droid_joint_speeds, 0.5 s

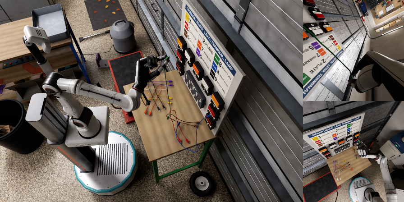R joints 16 -11 114 -39 -94 -6, 617 91 692, 87 26 42, -29 96 -1, 0, tips 21 52 176, 23 81 178, 10 64 89, -14 61 79, -31 60 73. Torso joints 578. Base. Camera 557 -707 1564, -2 53 -85, 100 -5 -5

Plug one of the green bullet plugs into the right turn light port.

[0.00, 0.00, -0.01, 0.00, 0.01, 0.01, 1.00, 0.000, 0.000, 0.000, 0.000, 0.000, 0.000, 0.000, 0.000, 0.000, 0.000, 0.000, 0.000, 0.000, 0.000, 0.000, 0.000, 0.000, 0.000, 0.000]
